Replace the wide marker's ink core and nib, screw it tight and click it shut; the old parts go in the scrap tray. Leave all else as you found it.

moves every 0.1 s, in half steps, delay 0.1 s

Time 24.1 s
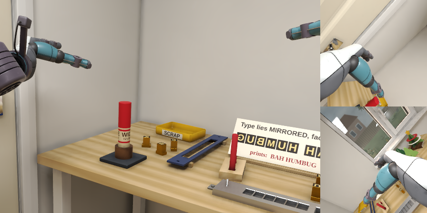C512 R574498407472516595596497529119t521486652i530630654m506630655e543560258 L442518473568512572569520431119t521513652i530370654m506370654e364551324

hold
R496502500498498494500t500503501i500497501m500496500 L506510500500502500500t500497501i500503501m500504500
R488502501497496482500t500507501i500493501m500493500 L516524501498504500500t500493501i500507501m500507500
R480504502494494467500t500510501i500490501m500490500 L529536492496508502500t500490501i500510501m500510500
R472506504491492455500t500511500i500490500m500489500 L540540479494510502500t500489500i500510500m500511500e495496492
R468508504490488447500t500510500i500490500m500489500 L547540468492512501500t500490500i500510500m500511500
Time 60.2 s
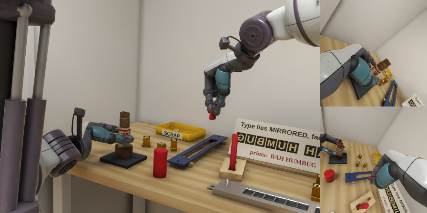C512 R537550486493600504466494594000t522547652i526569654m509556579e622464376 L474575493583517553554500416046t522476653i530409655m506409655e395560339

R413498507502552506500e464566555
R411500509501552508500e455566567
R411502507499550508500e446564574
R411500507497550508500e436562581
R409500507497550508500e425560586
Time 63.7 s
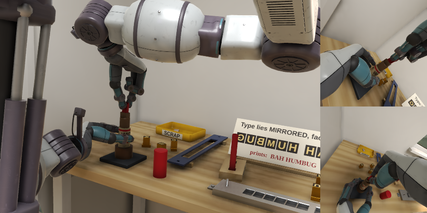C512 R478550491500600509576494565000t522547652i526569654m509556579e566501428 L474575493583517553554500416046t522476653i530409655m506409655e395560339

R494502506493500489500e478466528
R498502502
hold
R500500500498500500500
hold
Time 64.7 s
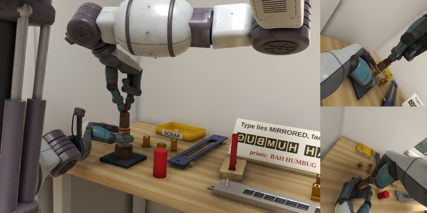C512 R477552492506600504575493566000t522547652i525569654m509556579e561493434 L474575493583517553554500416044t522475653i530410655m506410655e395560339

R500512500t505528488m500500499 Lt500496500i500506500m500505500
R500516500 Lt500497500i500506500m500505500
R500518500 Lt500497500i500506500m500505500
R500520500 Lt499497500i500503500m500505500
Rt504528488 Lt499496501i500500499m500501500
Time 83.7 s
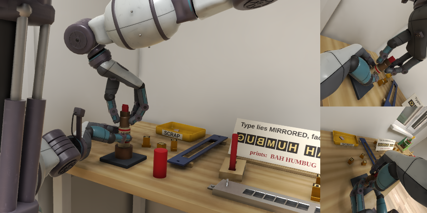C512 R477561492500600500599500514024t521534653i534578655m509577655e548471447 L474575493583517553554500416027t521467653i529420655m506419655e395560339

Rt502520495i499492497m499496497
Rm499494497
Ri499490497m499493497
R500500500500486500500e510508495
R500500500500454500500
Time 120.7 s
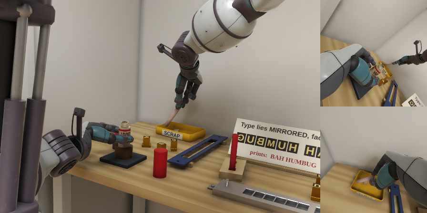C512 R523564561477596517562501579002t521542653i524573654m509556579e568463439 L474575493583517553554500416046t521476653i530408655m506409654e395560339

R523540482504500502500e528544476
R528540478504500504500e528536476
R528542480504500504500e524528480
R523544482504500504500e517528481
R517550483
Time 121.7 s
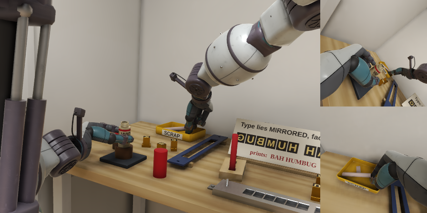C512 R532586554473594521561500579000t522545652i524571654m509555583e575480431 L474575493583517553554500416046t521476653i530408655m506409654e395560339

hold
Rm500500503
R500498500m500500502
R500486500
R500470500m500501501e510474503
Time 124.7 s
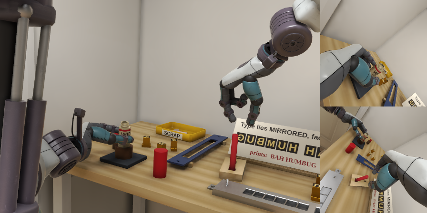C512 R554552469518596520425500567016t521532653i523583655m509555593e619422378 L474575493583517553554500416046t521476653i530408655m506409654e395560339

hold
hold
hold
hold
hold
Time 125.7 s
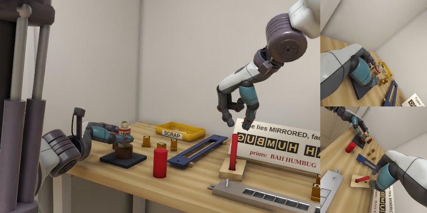C512 R552558470518596520426500568012t522535653i523581655m508555593e620430380 L474575493583517553554500416046t521476653i530408655m506409654e395560339

R496536504t500500501i500499500e502536506
R500526500t500504500i500496500
R498514500t500505500
R500508498t500506500i500495500
Rt500505500i501495500
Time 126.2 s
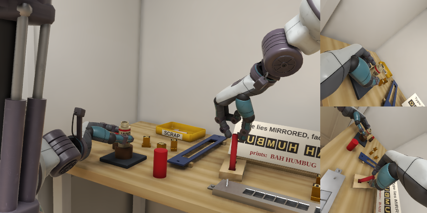C512 R551564470518596521426500567007t522539653i523578655m509555593e620435381 L474575493583517553554500416046t521476653i530408655m506409654e395560339

Rt500502499i500498499
Rt500506498i501494498m500500498
Rt501510497i502490497m500499496
Rt501511497i502489497
Rm500500496
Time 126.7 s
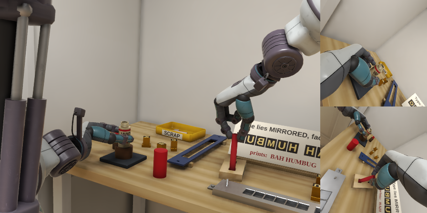C512 R551564470518596521426499567002t521542653i524574654m509554590e620436380 L474575493583517553554500416046t521476653i530408655m506409654e395560339

Ri501491497m500500496
Rm500500496
Rm500500496
R500498500
R500490500m500500496
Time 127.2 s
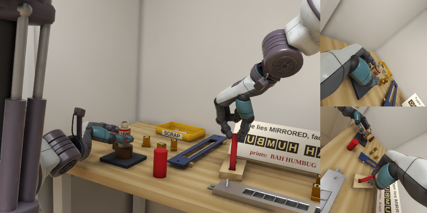C512 R551564470518596521426499567001t521542653i524573654m509554584e620436380 L474575493583517553554500416046t521476653i530408655m506409654e395560339

R500480500e502488494
R500468500m500500496e503482488
R496458500500498500500e503476486
R481430507502492502500m500501498e495452490
R465416509500486506500e486434503
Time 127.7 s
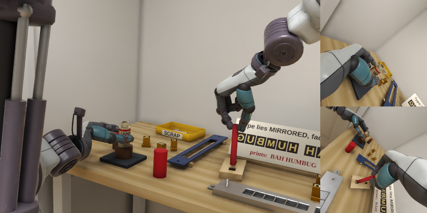C512 R550554471517596522425499566001t521542653i524574654m509555579e620430378 L474575493583517553554500416046t521476653i530408655m506409654e395560339

R451408516501482508500e477424514
R442422518501482508500e472428526
R430440523501482508500e471452536
R420460526501482508500e475482544
R407480529503482508500e484522547
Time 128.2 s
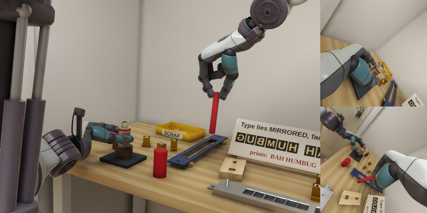C512 R535536475508597525416493554002t521542653i524574654m509555579e616417382 L474575493583517553554500416046t521476653i530408655m506409654e395560339

R399496530503482508500e492556550
R397500530504482506500e494580548
R397500532505482508500t503510497m500501500e494590546
R397500532505480508500e484578551
R395502530505480508500e467548566
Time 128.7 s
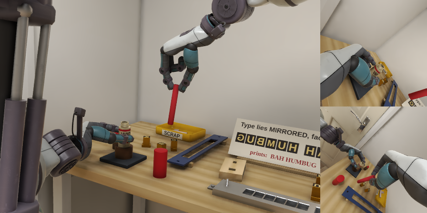C512 R509535483498596528409486539002t522543653i524574654m509556579e612430395 L474575493583517553554500416046t521476653i530408655m506409654e395560339

R395496532508482507500e454520571
R399494530508484507500e450510570
R416494524506486506500e458510555
R440496517504490506500e469510540
R471496510504494504500
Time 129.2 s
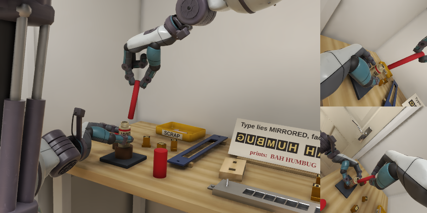C512 R484534490488594531405480524002t522543653i524574654m509556579e601437412 L474575493583517553554500416046t521476653i530408655m506409654e395560339

R492500501
hold
hold
hold
hold
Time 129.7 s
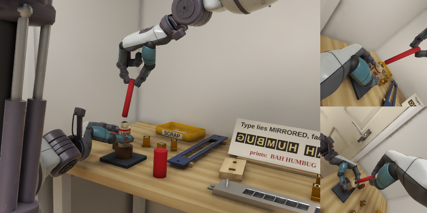C512 R482533491487594532405479523002t522543653i524574654m509556579e599437415 L474575493583517553554500416046t521476653i530408655m506409654e395560339

hold
hold
R500508500498500502500
R500514502496500502500
R502516502e498512504
R500512502e498504502
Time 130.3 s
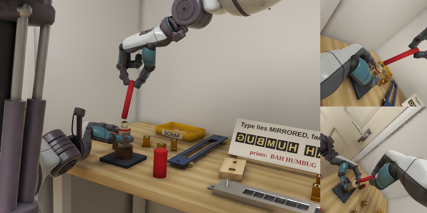C512 R482535491486594531405478523002t522543653i524574654m509556579e599439415 L474575493583517553554500416046t521476653i530408655m506409654e395560339

R500508500e498504502
R500508498e500506500
R504506498e504504498
R508502499e504502494
R508502499500500498500e502496498
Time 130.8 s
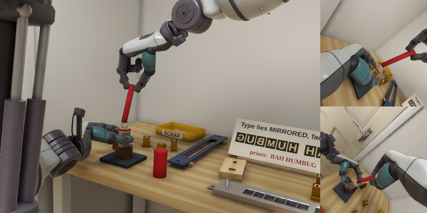C512 R482537491486594530405478523002t522543653i524574654m509556579e599441415 L474575493583517553554500416046t521476653i530408655m506409654e395560339

R502500500498498496500e494488506
R488504501495498488500e478482522
R475502506496500480500e463482535
R465504509494500475500
R463506509494500473500
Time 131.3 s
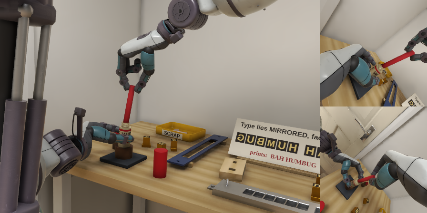C512 R481538491493596528404487523002t522543653i524574654m509556579e595438418 L474575493583517553554500416046t521476653i530408655m506409654e395560339

R475502506
R492500501
R504500498500502498500
R504500498
R500500500500500500500
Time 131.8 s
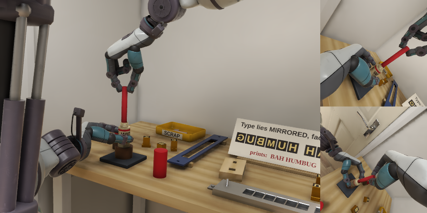C512 R477539492505597525403499523002t522543653i524574654m509556579e587434425 L474575493583517553554500416046t521476653i530408655m506409654e395560339

hold
hold
R500510500
R502524498
R500544498
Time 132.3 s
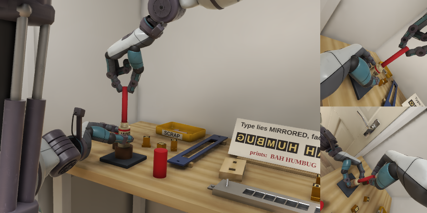C512 R477539493505597526403499523002t522543653i524574654m509556579e587434426 L474575493583517553554500416046t521476653i530408655m506409654e395560339

R500556500
R500564502e493544510
R502562502
R500552500
R500542498t501508498i501493498
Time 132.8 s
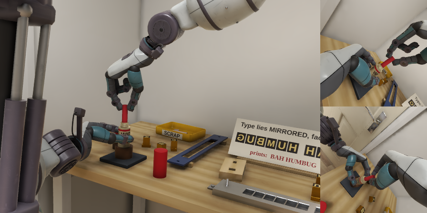C512 R477553493505597525403499523002t522543653i524574654m509556579e586445428 L474575493583517553554500416046t521476653i530408655m506409654e395560339

R500528498t500503499i500498499
R500516500t500499500i500501500
R500508500
Rt500499500
R500500500t500499500i500501500
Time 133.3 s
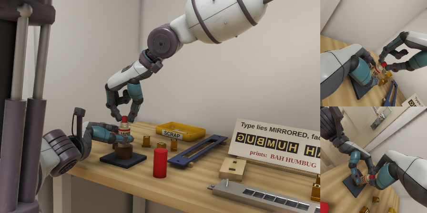C512 R477560492505597525403499523004t522541653i524575654m509556579e586451428 L474575493583517553554500416046t521476653i530408655m506409654e395560339

Rt500497500i499503500
Rt500495500i499505500
Rm500500502
R500498500t500497500m500498505
R500488500t500498500i500501500m500498509
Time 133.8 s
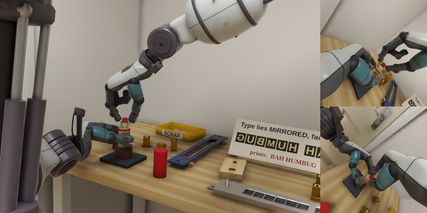C512 R477560492505597525403499523011t522537653i523580654m509556579e586451428 L474575493583517553554500416046t521476653i530408655m506409654e395560339

R500474500i500501500m500499505
R500458500m500500503
R498454500m500500503e500458498
R498462500
R500476500m500500503
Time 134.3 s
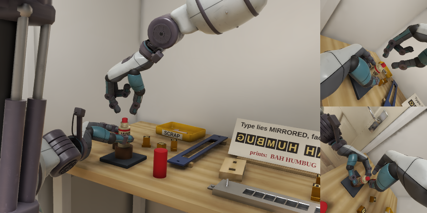C512 R477553492505597526403499523013t522535653i523582654m509554587e586445427 L474575493583517553554500416046t521476653i530408655m506409654e395560339

Rm500500503
R500496502
Rm500500503
hold
Ri500501501
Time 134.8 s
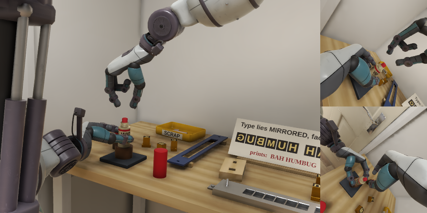C512 R477550493505597525403499523013t522535653i523582654m509554593e586442427 L474575493583517553554500416046t521476653i530408655m506409654e395560339

Rt499493502i500509502m499501507
Rt499478503i500523503m498504526
Rt500464501i507538500m497539554
Rt501461498i507534498m499565553
Rt501471496i506523496m502562531
Ri505511498m502541508
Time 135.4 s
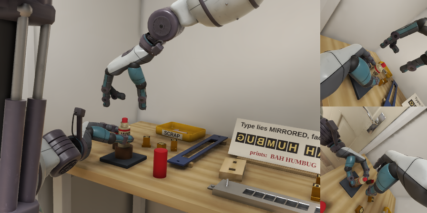C512 R477550493505597525403499523081t521501655i528619656m507587647e586442427 L474575493583517553554500416046t521476653i530408655m506409654e395560339

Rm502519500
hold
R500502502500498500500t500502501i501497501m501497500
R499508512496494500500t500506502i501493501m500491500
R496516528492490499500t500509502i500490501m500489500
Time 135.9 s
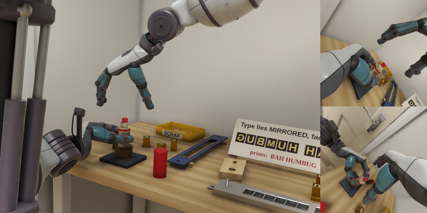C512 R477550493505597525403499523119t522486652i533629654m509628655e586442427 L474575493583517553554500416046t521476653i530408655m506409654e395560339

R493526544490486497500t500510501i500489500m500489500e480550521
R490532551488482497500t499510500i500490500m500490500e487600515
R492538556486480499500t499509500i500490500m500489500e477610516
R491530562486478501500t500509500i500490500m500489500e458590521
R489536559486478501500t500510500i500489500m500489500
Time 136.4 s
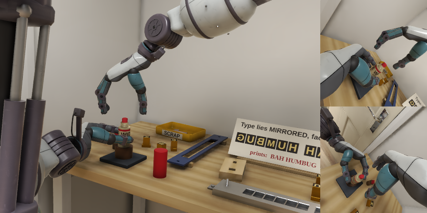C512 R475557503504599517400502509090t521501654i534611655m509611655e580456432 L474575493583517553554500416046t521476653i530408655m506409654e395560339

R486542557486478499500t500509500i500489500m500489500
R485538561488476499500t500508500i500489500m500489500
R487534559488478501500t500509500i500489500m500489500
R492532548490482501500t500509500i500495500m500495500
R493522536492486499500t500509500i500495500m500496500
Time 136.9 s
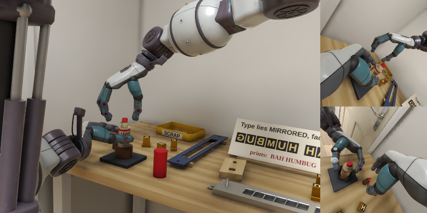C512 R472566518500600504401500488059t521514654i533594655m509593655e562476440 L474575493583517553554500416046t521476653i530408655m506409654e395560339

R496510520t500509500
Rt500501499i500496499m500497499
R502502500t500501500i500499500m500499500
Rt500502500
R500500500500500500500t500506500i500499500m500499500
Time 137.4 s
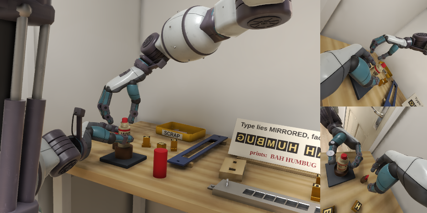C512 R471569523500600500402500482045t521523653i533588654m509588654e552480443 L474575493583517553554500416046t521476653i530408655m506409654e395560339

R500500500t500503500i501500500m500501500
Ri500501500
Ri500501500m500501500
hold
hold
R495512490e502498500
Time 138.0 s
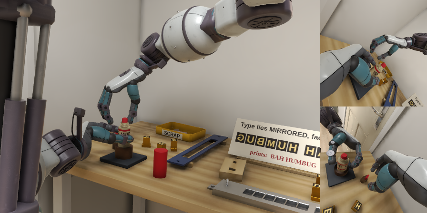C512 R471569523500600500402500482042t521527654i534589655m509589655e553481443 L474575493583517553554500416046t521476653i530408655m506409654e395560339

R490528479t500501500i500499500m500499500
R490544479
R495556490
R500562498e480534496
R500562498t500503500i500498500m500498500
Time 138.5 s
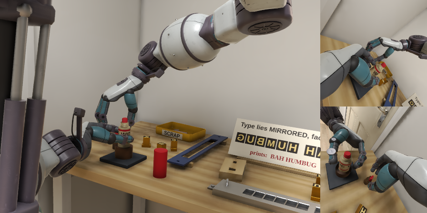C512 R469579519500600500402500482041t522528654i534588655m509589655e551486442 L474575493583517553554500416046t521476653i530408655m506409654e395560339

R500542500t500506500i500495500m500495500
R498522500t500509500i500492500m500492500
R500506502t500511500i500490500m500490500
Rt500507500i500489500m500489500
Rt500505498i500498499m500498499
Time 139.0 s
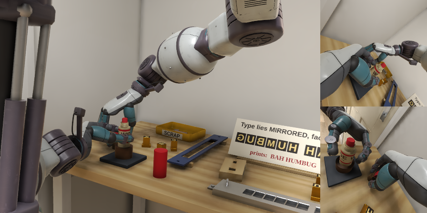C512 R469587519500600500402500482024t522536654i534581655m509581655e548490441 L474575493583517553554500416046t521476653i530408655m506409654e395560339

Rt501513496i499496498m500498498
Rt503522493i498493497m500495496
Rt502513496i499494498m500496498
Rt502513497i499491498m500494498
hold
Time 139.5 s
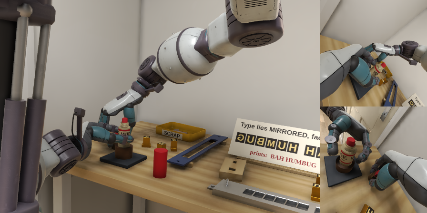C512 R469587519500600500402500482020t522539653i534581655m509578654e548490441 L474575493583517553554500416046t521476653i530408655m506409654e395560339

hold
R500486500
R500466498
R502436494504496500500e532456504
R503414490506490500500e542442503
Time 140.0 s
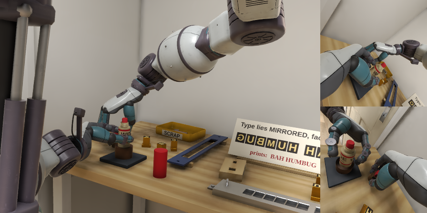C512 R469584519500600500402500482020t521539653i534580655m509578654e550489441 L474575493583517553554500416046t521476653i530408655m506409654e395560339

R503400486506488500500t502515495e544438501
R503402484504488502500t502517495i498490497m499494498e540444497
R505404484506488502500t503519494i498489497m499492497e540442495
R508412477506488500500t503519494i498488496e541446491
R514440453504488500500e554460480
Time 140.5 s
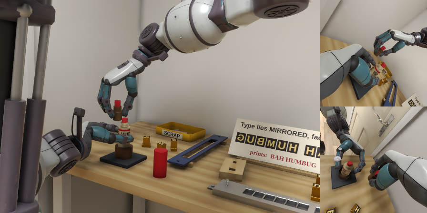C512 R470560516499600506404501473019t522539653i534580655m509578654e561473441 L474575493583517553554500416046t521476653i530408655m506409654e395560339

R519466431504488500500e565474469
R527490414506488502500e573484460
R529498410506488502500e572486455
R526502422504490500500
R516506443502494500500
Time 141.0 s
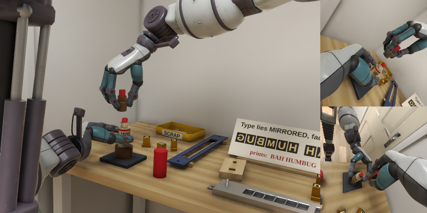C512 R475551498498599512407502463019t522539653i535579654m509577654e578465433 L474575493583517553554500416046t521476653i530408655m506409654e395560339

R506506470500496500500
Rt502513496i498491497m500496498
hold
hold
Ri498491498m500496499
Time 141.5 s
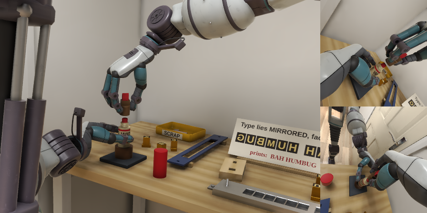C512 R477552491497599514409503459020t522539653i534579654m509577654e583465429 L474575493583517553554500416046t521476653i530408655m506409654e395560339

hold
hold
hold
R500512502496500500500
R500522504492500497500
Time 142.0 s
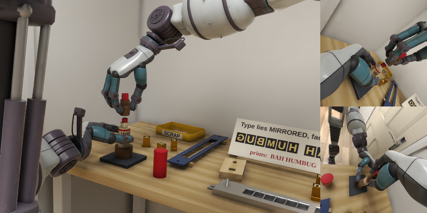C512 R477552491497599513409503460020t522539653i534580655m509578654e583465429 L474575493583517553554500416046t521476653i530408655m506409654e395560339

R500526502
R500520502
R500516500
R500512500
R500506502
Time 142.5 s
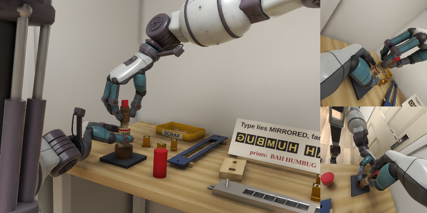C512 R477557491498600510409502459020t522539653i534580655m509578654e580469430 L474575493583517553554500416046t521476653i530408655m506409654e395560339

R500504504
R499502508498500500500e494496506
R499502508496500500500
R497502508490500497500
R498506504484500497500
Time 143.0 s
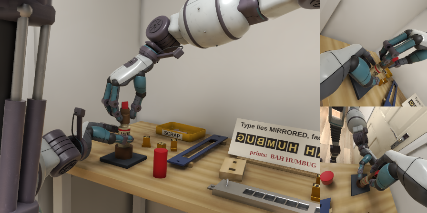C512 R477558492498600509409502459020t522539653i534580655m509578654e579469431 L474575493583517553554500416046t521476653i530408655m506409654e395560339

R498508504482500497500
R500508502486500497500
R498504502492500497500
hold
hold
